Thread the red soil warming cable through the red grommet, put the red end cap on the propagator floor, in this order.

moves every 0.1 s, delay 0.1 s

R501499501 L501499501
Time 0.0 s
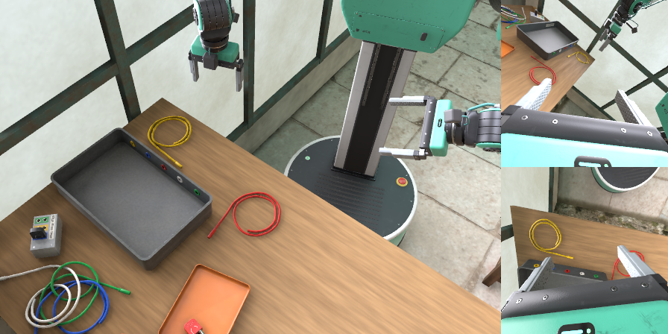C553 R481727490501600500595499469110e464615562 L575703429416538539526465590110e684740443

B503505496
B509516487
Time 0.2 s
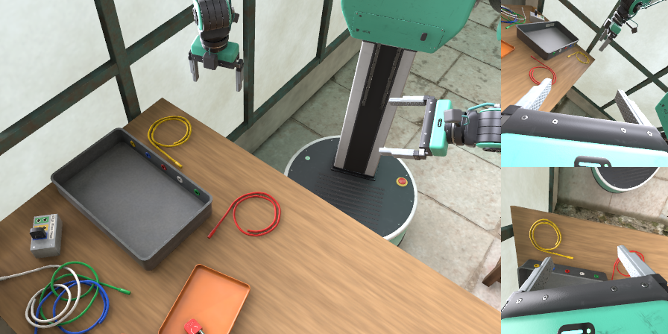C553 R481727490501600500595499468110e464615562 L575703429416539539526465590110e684740443

B516529477
B519535471
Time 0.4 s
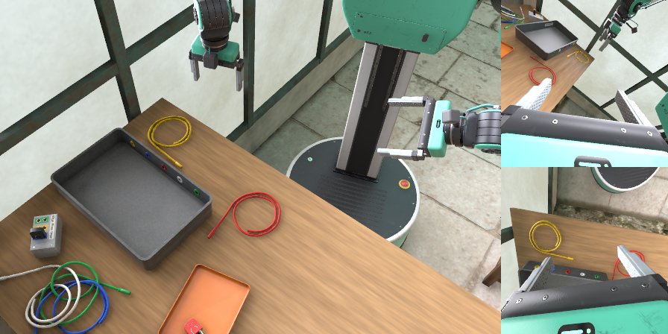C553 R483727490501600500594499465110e469615561 L574703426418539542529466589110e685740435

B518532474
B512522483
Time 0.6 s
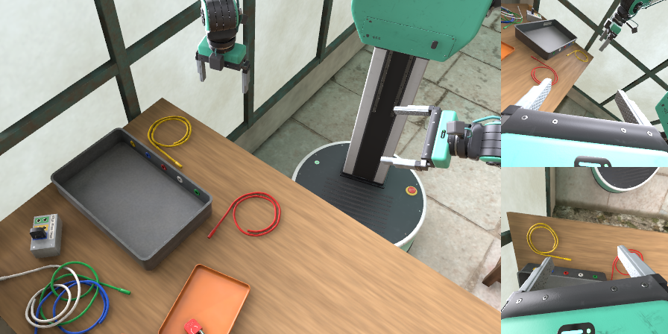C553 R486727488501600500593499462110e473615561 L576703421419538545532465588110e686740431

B505509491
B502503490
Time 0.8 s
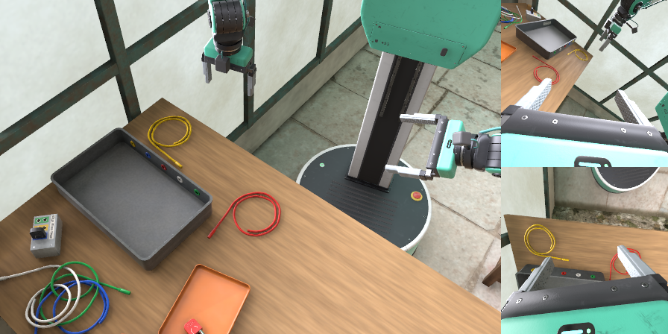C553 R489727486500600501592500460110e477615561 L577703417420538546534465587110e686740424

B503504482
B506508472
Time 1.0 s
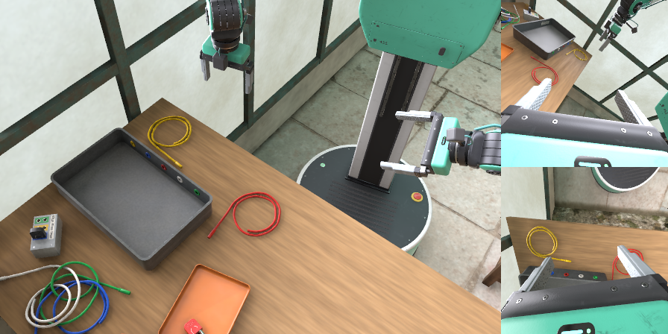C553 R487727490501600500591499459110e478615563 L574703420421539548535466587110e685740423

B509512463
B511515453
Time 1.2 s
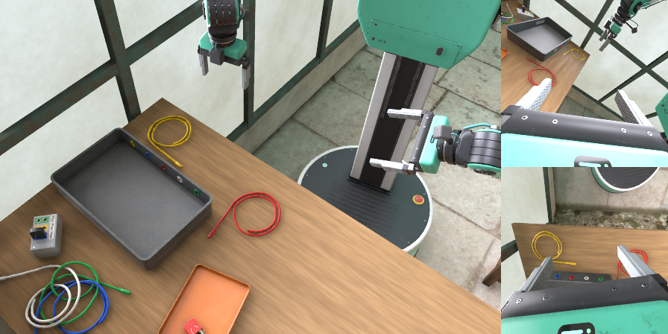C553 R486727495501600500588499453110e481615569 L568703420424539552541465585110e679740415

B513518444
B515520437
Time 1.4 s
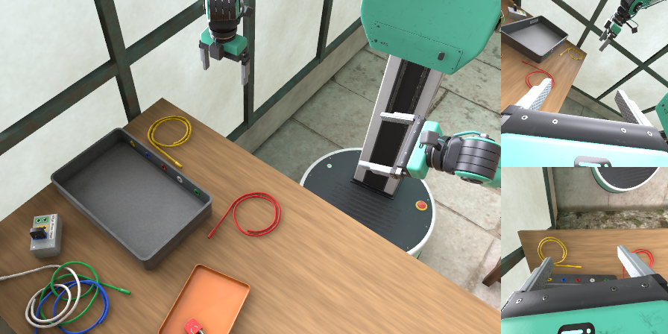C553 R486727500501600500585499448110e484615572 L564703419427538557546465582110e675740412

B517521430
B518522425
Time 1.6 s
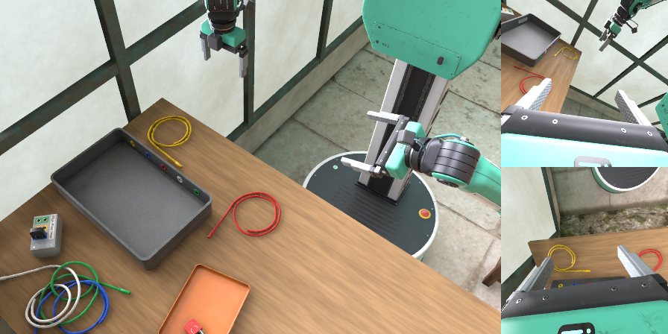C553 R485727509501600500580499440110e490615580 L555703422433539563553465577110e666740403

B519523422
B519524419
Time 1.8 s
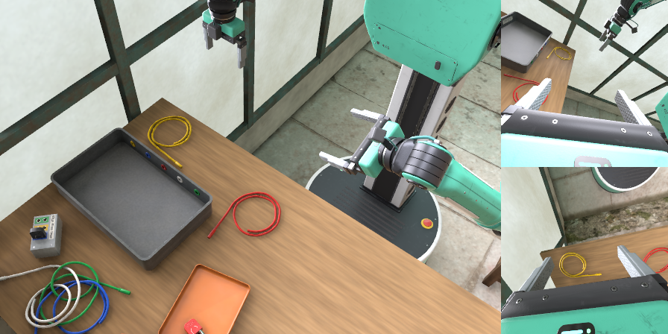C553 R486727519501600500573499431110e498615589 L545703424441539571562465571110e654740393

B520525417
B520525418
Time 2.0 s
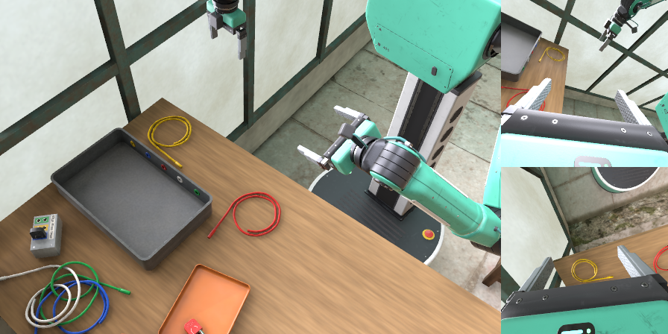C553 R487727530501600500564499423110e508615598 L535703428450539577570465563110e639740385

B520524420
B519523422
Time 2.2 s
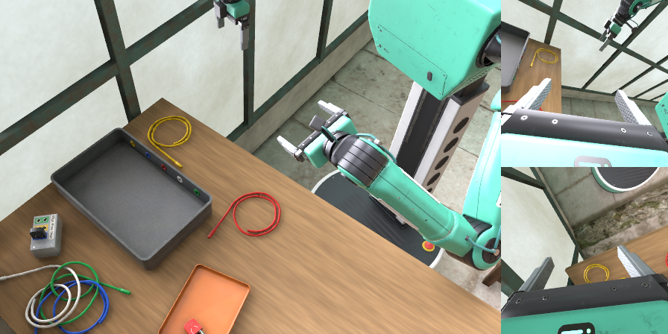C553 R491727540501600499554499416110e520615605 L526703434459539583577465554110e624740378

B517523426
B516521431
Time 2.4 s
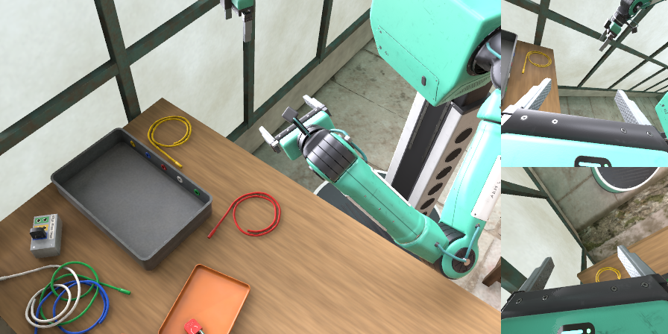C553 R495727549501600499544499410110e531615611 L518703440469539587582465545110e608740373

B515519438
B513516446
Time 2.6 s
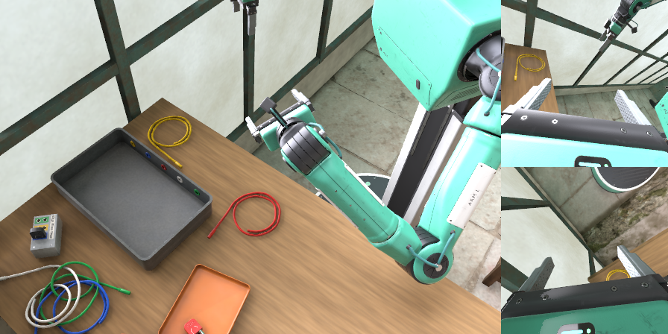C553 R499727557501600499535499406110e542615615 L511703446478539590586465536110e594740370

B510514454
B508511463
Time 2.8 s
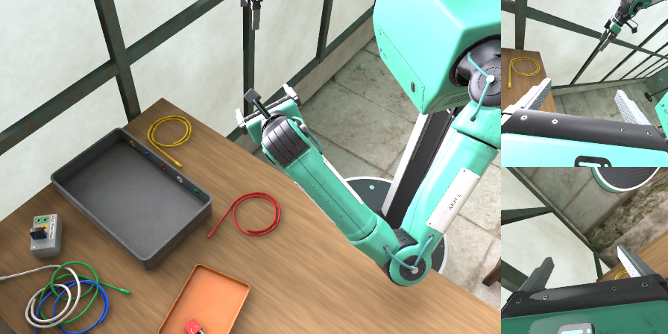C553 R503727563501600499528499404110e551615617 L506703451485539591589465530110e583740369

B506509473
B504505484
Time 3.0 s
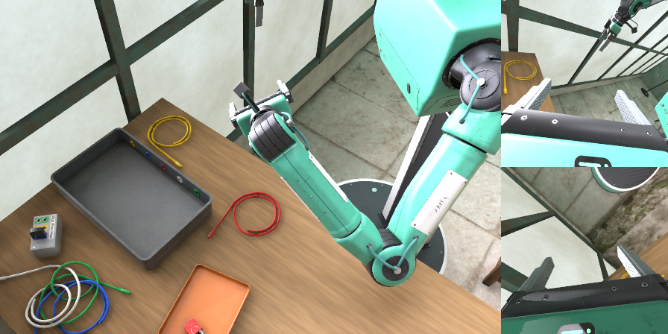C553 R506727566501600499523499403110e558615619 L504703455489539592590465525110e575740369

hold
hold
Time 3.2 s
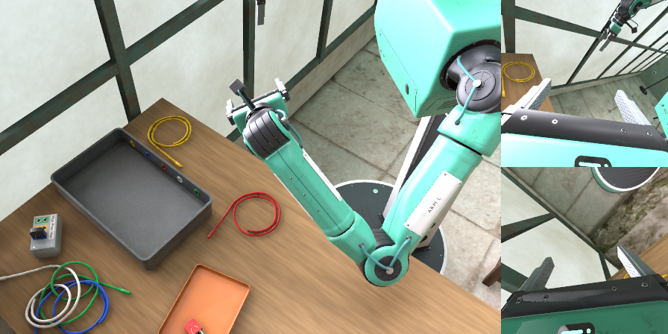C553 R507727568501600499521499402110e561615619 L503703456491539592591465523110e571740369

hold
hold
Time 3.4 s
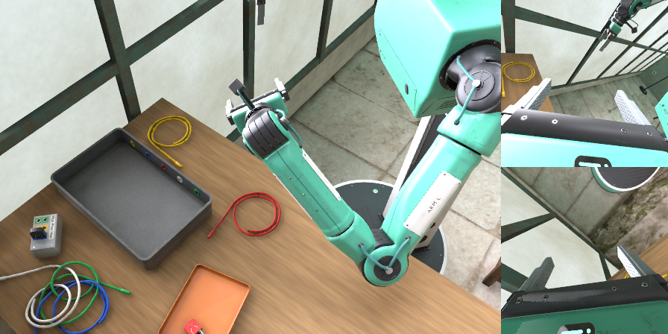C553 R507727568501600499521499402110e561615619 L503703456491539592591465523110e571740369

hold
R500499497497502500491
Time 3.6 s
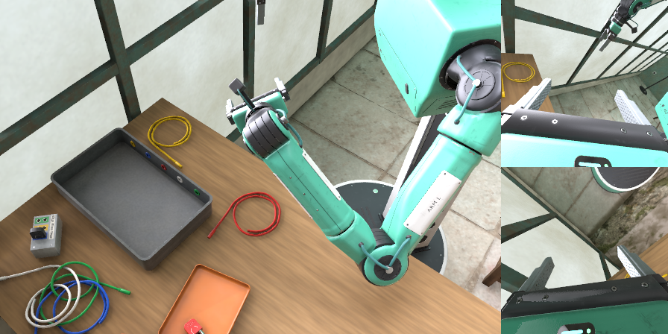C553 R507727568501600499521499402110e561615619 L503703456491539592591465523110e571740369

R494502486483512502500
R487504474468524504487
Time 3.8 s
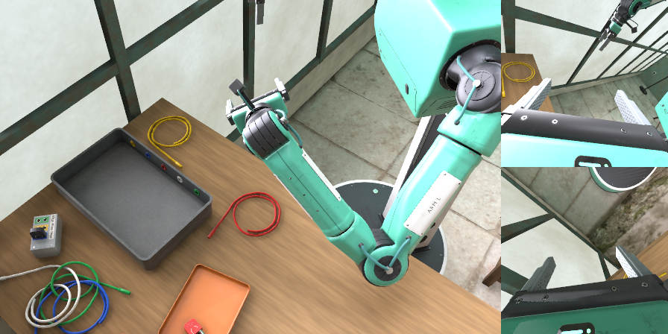C553 R506727567500600495518495402101e561616620 L503703456491538592591465523110e571740369

R481503468460530504500e523564543
R476500466459530503491e519565535
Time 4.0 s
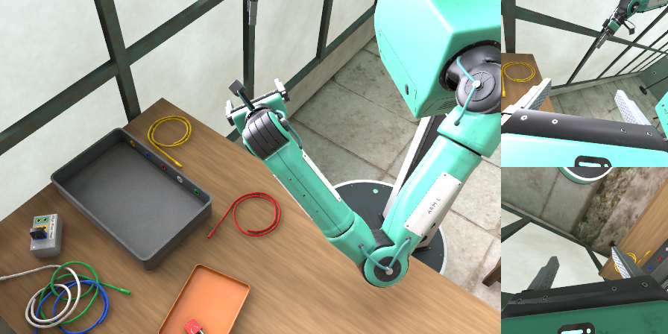C553 R503728560493595469499469405092e566626629 L503703456491538592591465523110e571740369

R471497466459530502500e514564527
R467495466459531500490e508564520
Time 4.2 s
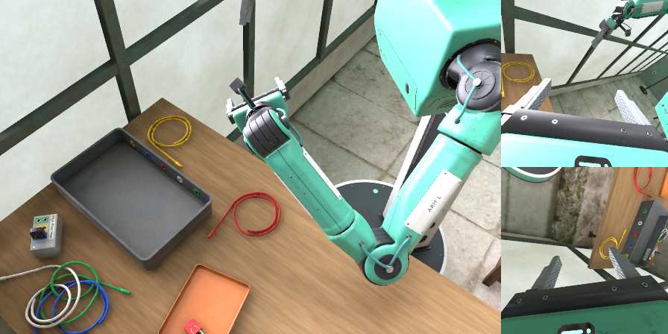C553 R497728553482582445481442421083e570639636 L503703456491539592591465524110e571740369

R464496467459532498500e500566513
R463499468460532495491
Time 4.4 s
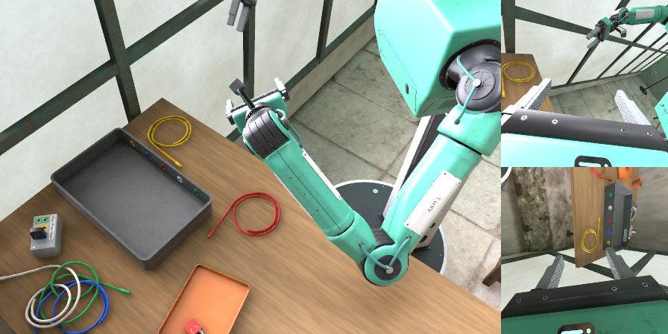C553 R489727546468563429465423447073e572653640 L503703456491539592591465524110e571740369

R461504468461531492500
R463509466463530489490
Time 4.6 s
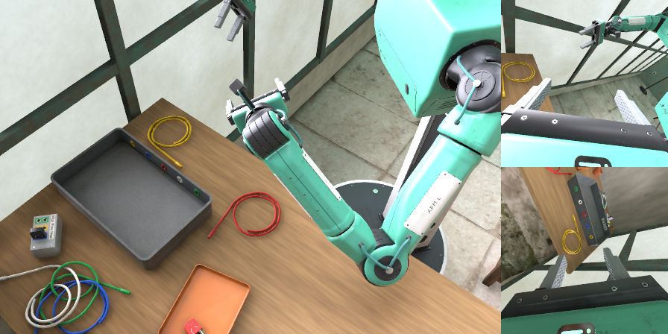C553 R481727540453543423453414481064e571667642 L503703456491539592591465524110e571740369

R472510468471523489500
R482509470480515490500e476538485
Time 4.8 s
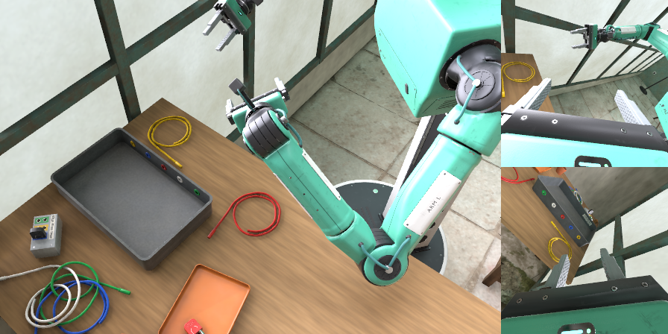C553 R473729533441527424445418514054e568685641 L503703456491539592591465524110e571740369

R488511474485512490500e479531485
R489513474486512490491e479531483
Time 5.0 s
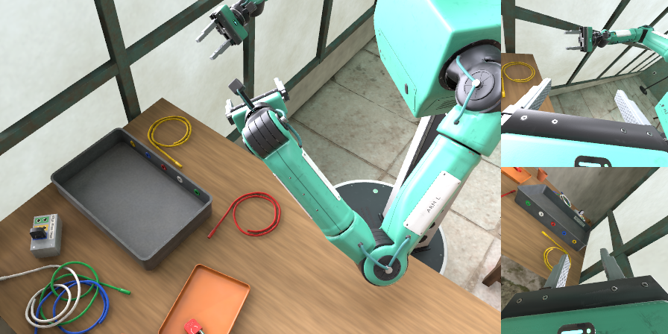C553 R469732527436522427441425529054e563693638 L503703456491539592591465524110e571740369

R489517464484512487500e472535476
R491523451483512482491e466542467
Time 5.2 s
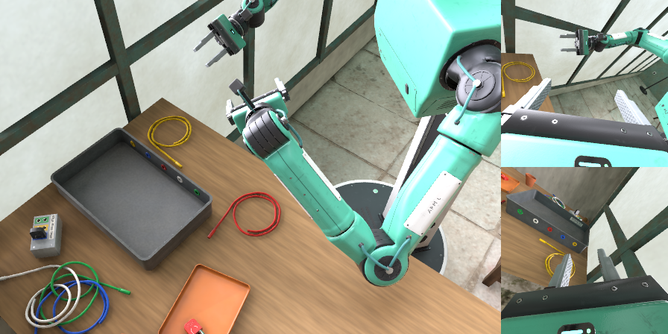C553 R466734521431519430439433542045e559700634 L503703456491539592591465524110e571740369

R497525442485510480500e463541461
R503524439488508480493
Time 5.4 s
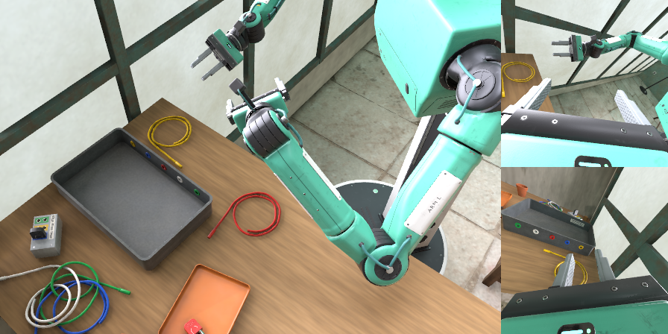C553 R464740510428521433434449555036e552708628 L503703456491539592591465524110e571740369

R509522440492505481500
R514521441495503482500
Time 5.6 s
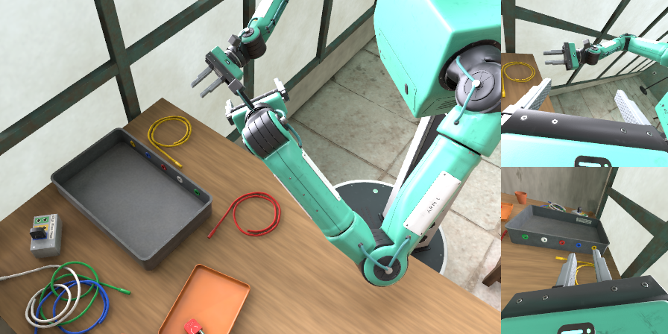C553 R464745497428525435431464562029e544716619 L503703456491539592591465524110e571740369

R518519443498501483500
R521519443499500483500
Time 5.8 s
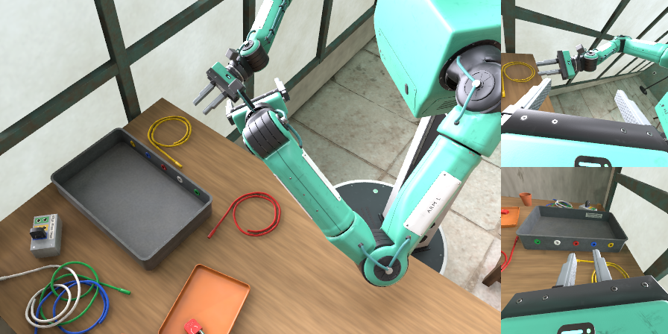C553 R467750485431532435428475564029e537721611 L503703456491539592591465524110e571740369

R523518444501499484500
R524518445502498485500e476513453
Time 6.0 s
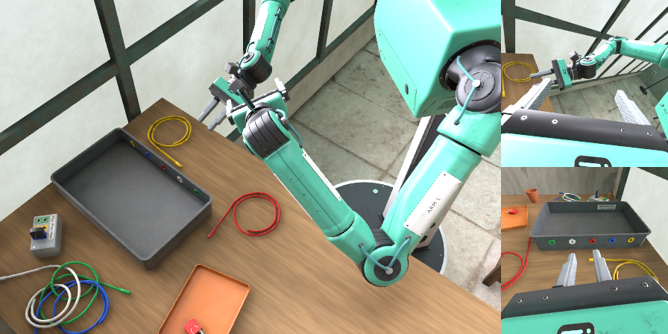C553 R471754473436540435425485564029e531724601 L503703456491539592591465524110e571740369

R524519447504497486500e477509451
R524520447506495486500e476504448
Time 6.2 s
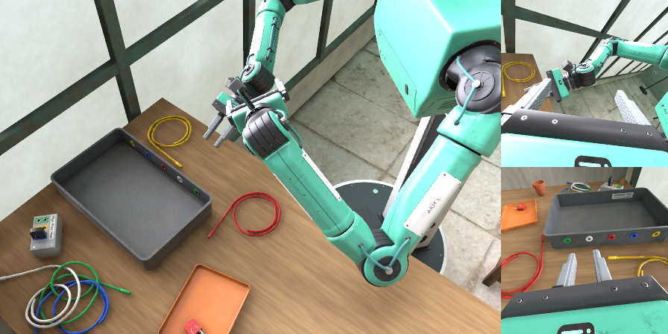C553 R476758461442548434422492563029e526727591 L503703456491539592591465524110e571740369

R522523447509494487500e476500444
R520526446510494488500
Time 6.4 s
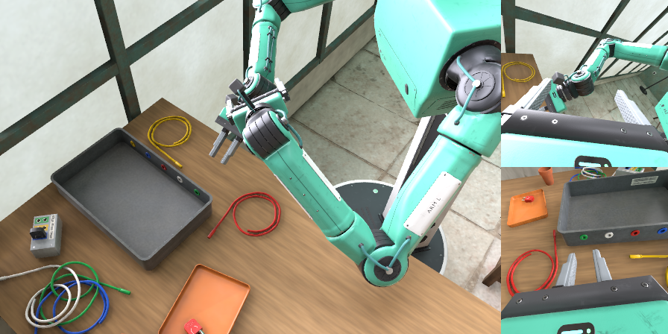C553 R481762450450557435419497559029e521729581 L503703456491539592591465524110e571740369

R518528445512494490500
R515529446512494491500
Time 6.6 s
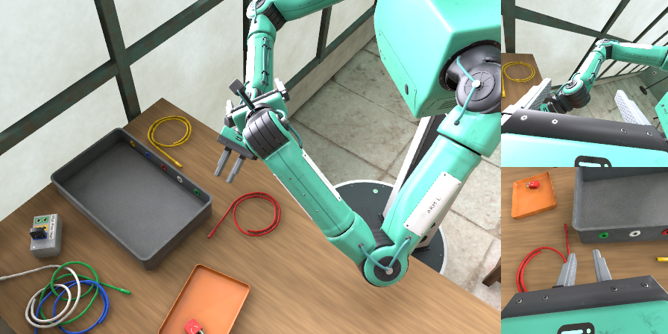C553 R484769438458566437417499555029e516729568 L503703456491539592591465524110e571740369

R510519465508495494500
R504506488
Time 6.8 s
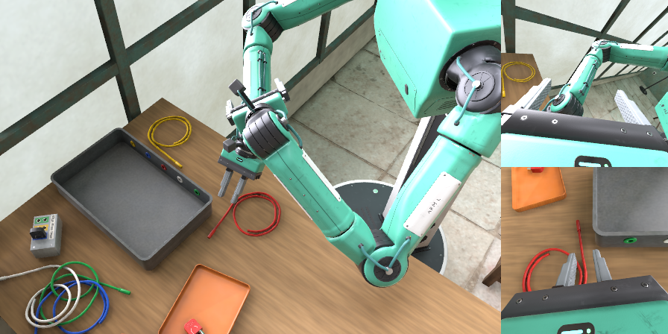C553 R487775426465573442414500551029e512727554 L503703455491538592591465523110e571740369

hold
R501498503500500500500
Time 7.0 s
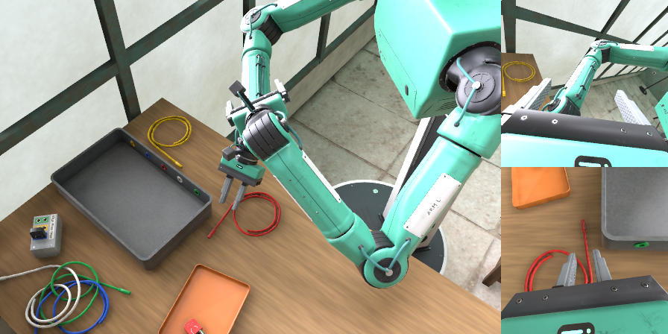C553 R487775425466574442414500550029e511727550 L503703455491538592591465523110e571740369

hold
R500500499500500500493
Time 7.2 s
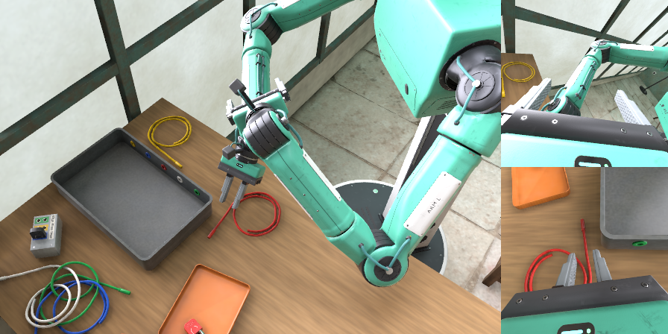C553 R487775425466574442414500550029e511727550 L503703456491538592591465524110e571740369

R496505494500501500500
R493511489500501500491
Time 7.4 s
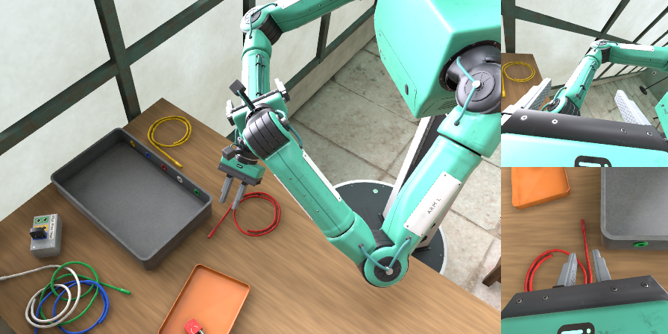C553 R487776425466574442414500551021e511727550 L503703455491538592591465523110e571740369

R492514488
R493514488
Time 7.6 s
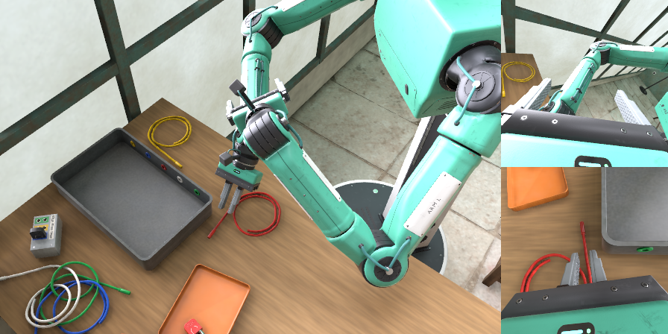C553 R485779422466575443414500551018e512727547 L503703455491538592591465524110e571740369

R494512491
R496509492
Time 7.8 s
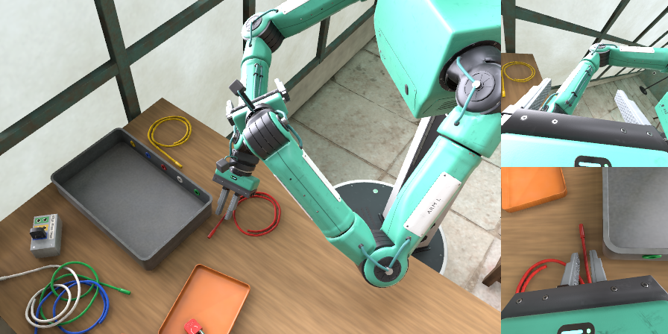C553 R483782419466575443414500551018e512728544 L503703455491538592591465523110e571740369

R498505497
hold
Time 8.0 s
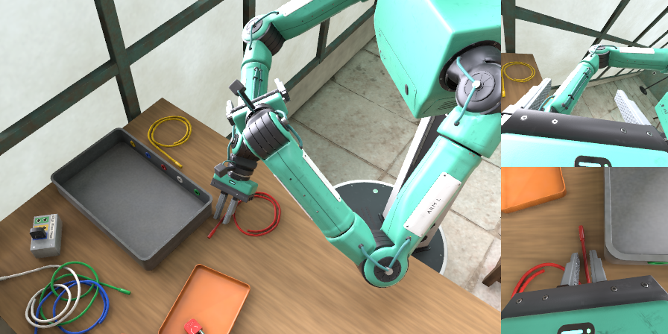C553 R482784418466575443414500551018e513728541 L503703455491538592591465523110e571740369

hold
R501501500500501500482
hold
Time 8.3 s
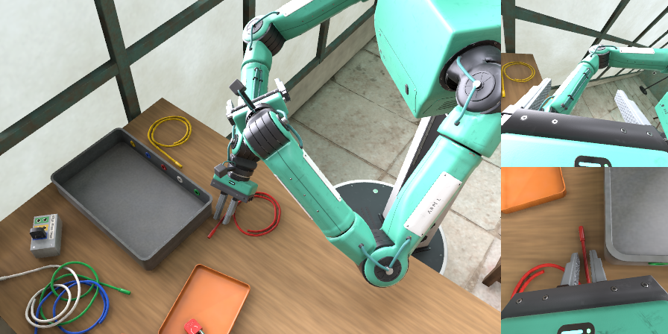C553 R482784418466574443414500551018e513729541 L503703456491538592591465523110e571740369

hold
hold
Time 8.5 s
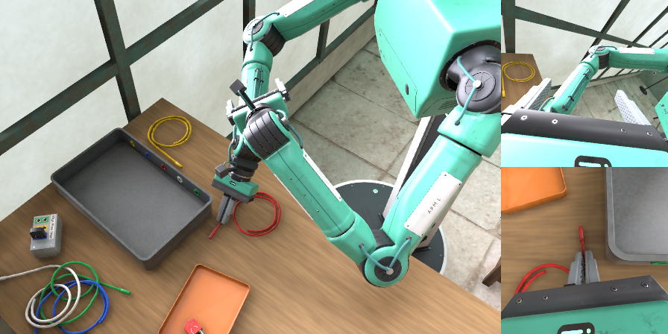C553 R483784417465574443415500552005e513729541 L503703456491538592591465523110e571740369

R499499502
R503490506
